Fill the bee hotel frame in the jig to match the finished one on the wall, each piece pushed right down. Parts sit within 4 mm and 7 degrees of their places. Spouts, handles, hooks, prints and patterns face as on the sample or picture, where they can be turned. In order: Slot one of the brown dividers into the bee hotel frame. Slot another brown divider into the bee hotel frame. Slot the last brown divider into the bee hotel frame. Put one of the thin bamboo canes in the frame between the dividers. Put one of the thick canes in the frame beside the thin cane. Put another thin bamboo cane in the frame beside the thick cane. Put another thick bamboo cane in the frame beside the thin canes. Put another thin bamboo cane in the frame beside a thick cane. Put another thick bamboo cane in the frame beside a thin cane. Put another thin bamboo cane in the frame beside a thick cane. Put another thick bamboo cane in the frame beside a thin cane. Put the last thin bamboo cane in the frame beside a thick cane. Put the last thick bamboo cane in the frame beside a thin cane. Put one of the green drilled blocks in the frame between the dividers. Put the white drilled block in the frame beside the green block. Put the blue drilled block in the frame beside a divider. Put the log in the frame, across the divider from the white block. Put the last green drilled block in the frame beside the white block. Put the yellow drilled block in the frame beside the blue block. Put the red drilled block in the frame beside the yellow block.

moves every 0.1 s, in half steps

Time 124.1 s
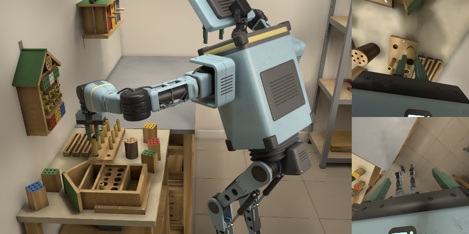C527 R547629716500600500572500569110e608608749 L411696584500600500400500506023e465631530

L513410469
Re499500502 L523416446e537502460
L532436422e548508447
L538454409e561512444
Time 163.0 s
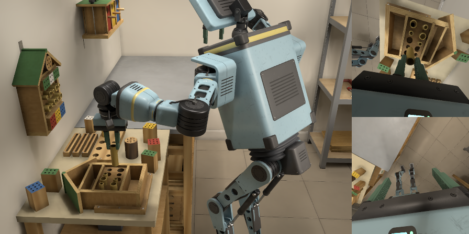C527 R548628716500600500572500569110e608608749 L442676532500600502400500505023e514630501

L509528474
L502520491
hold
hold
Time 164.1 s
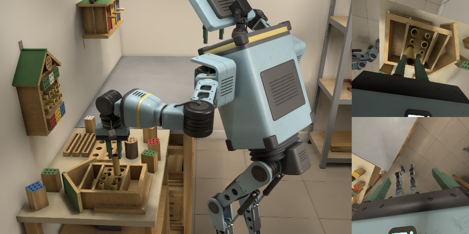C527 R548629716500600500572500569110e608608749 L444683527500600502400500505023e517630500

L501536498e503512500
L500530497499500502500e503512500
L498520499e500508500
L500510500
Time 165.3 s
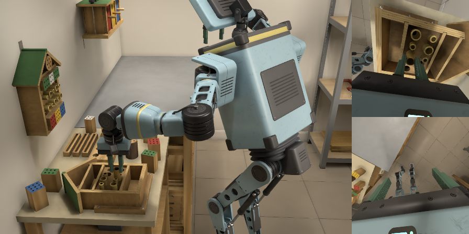C527 R548629716500600500572500569110e608608749 L444697527499600501400499505023e516634501

L501538498
L501520498
hold
L501508498
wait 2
L500504500
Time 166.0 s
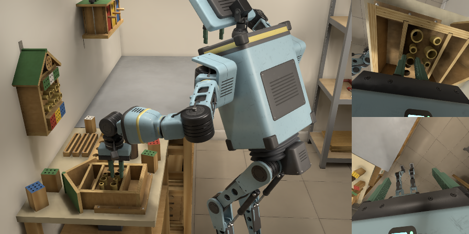C527 R548629716500600500572500569110e608608749 L444703527499600501400499505023e516635501

L500502500500500500510
L500502500500500500507
hold
hold
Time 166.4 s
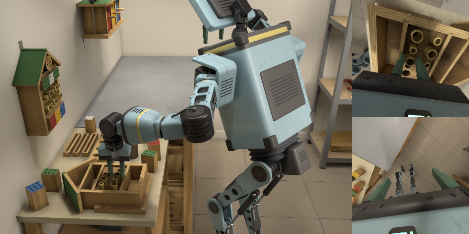C527 R548629716500600500572500569110e608608749 L444703527499600501400499505030e516635501

L500496500
L500486500
L499472504
L496458526e490498502
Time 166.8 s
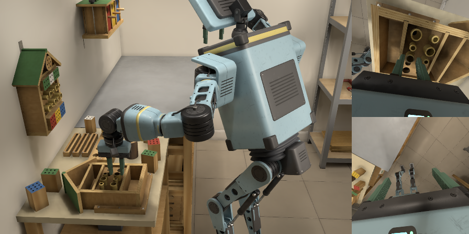C527 R548628716500600500572500569110e608608749 L444698528499600501400499505030e516634501

L491452553500500500503
L486466580
L483484596e440496515
L483494606e425500523
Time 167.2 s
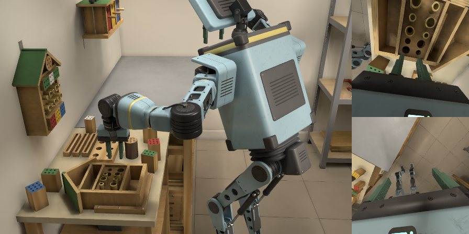C527 R548628716500600500572500569110e608609749 L441692546499600500400499505033e507633502

L483498606e425500526
L483500606e422500533
L486500606e417498542
L484498608e418496546
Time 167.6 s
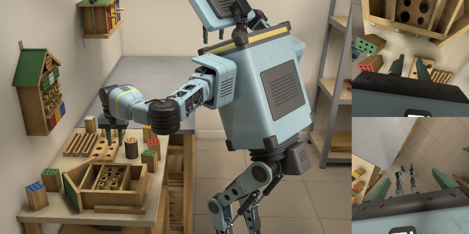C527 R548628716500600500572500569110e607609749 L437691569499600500400499505033e490633509

L483498606
L483500606
L483496606
L484500605
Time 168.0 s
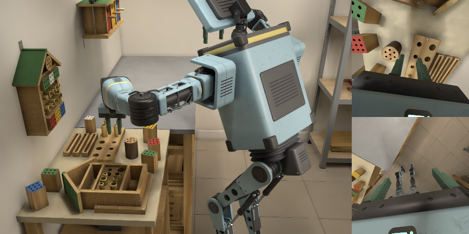C527 R548628716500600500572500569110e607609749 L433691591499600500400499505033e472632522

L484498608
L484498608e434492583
L484500605e442486587
L484506599500500500500
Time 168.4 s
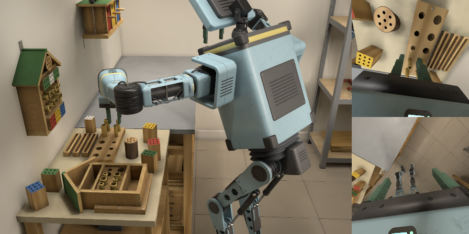C527 R548628716500600500572500569110e608608749 L429691614499600500400499505033e458630540

L487516589
L492522562
L495522530
L498516509
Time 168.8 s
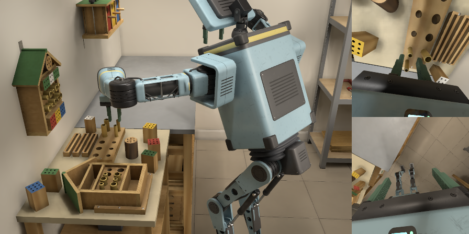C527 R547629716500600500572500569110e608608749 L428695625500600499400500505033e452630553

hold
L500502500
hold
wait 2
L501508498
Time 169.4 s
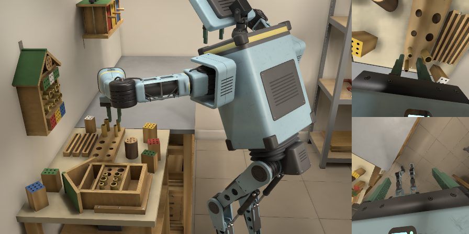C527 R548629716500600500572500569110e608608749 L427696626500600500400500505033e451631553

L501516498
L500526497501500498500
L498530499
L501526498
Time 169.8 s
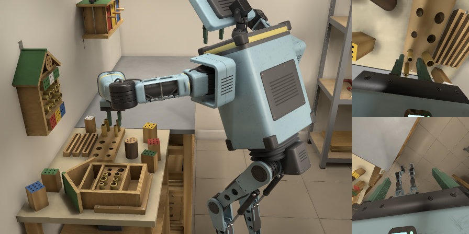C527 R548629716500600500572500569110e608608749 L427701625500600500400500505033e451632553

L502518501
L500508500
hold
hold
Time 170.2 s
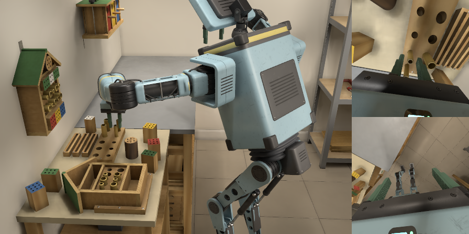C527 R548629716500600500572500569110e608608749 L428703625500600500400500505033e451633554

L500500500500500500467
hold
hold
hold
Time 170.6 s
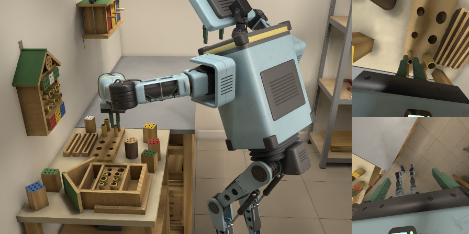C527 R548629716500600500572500569110e608608749 L428703625500600500400500505015e451633554

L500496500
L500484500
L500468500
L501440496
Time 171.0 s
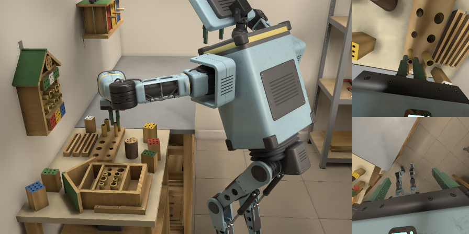C527 R548629716500600500572500569110e608608749 L428698625500600500400500505015e452632553

L502416489
L506410463
L511418438
L515438415
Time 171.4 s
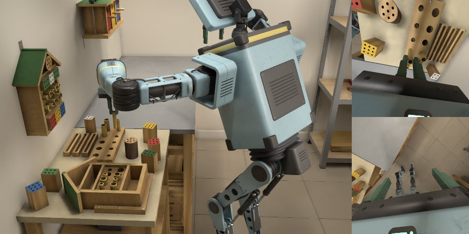C527 R548629716500600500572500569110e608608749 L429680615500600501400500505015e455629545

L516456401
L516472395
L517480394
Re499500502 L520490391e570520421
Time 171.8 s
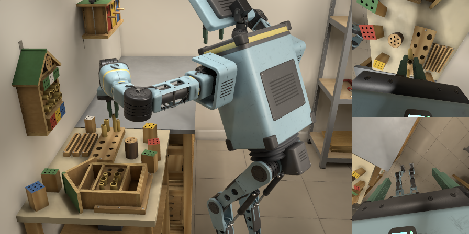C527 R548629716500600500572500569110e608608749 L434674593500600501400500505015e467629527

L520494391500500500500e575526427
L519498392e577526434
L518500389
L519500392
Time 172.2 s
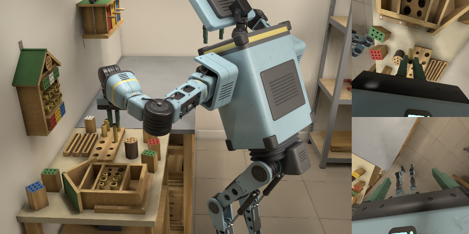C527 R548628716500600500572500569110e608608749 L438674569500600501400500506015e485635513

L520500391e586488452
L520500391e590474456
L520502391500500500500e589470463
L517510397e577476474
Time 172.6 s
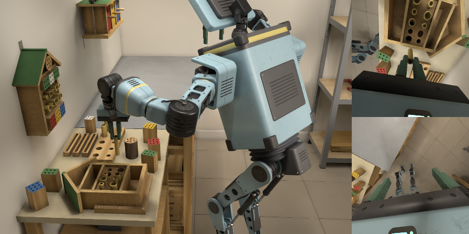C527 R548629716500600499572500569110e607609749 L442675548500600501400500506015e504631503

L514516407
L511528438
L505528470
L501520490
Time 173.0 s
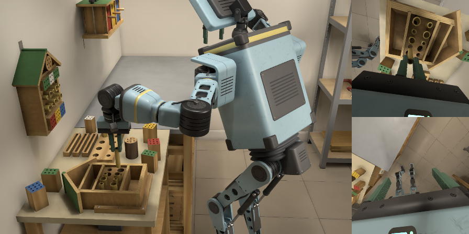C527 R548629716500600500572500569110e608608749 L445680534500600502400500505015e514630501

hold
hold
hold
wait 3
L500512500
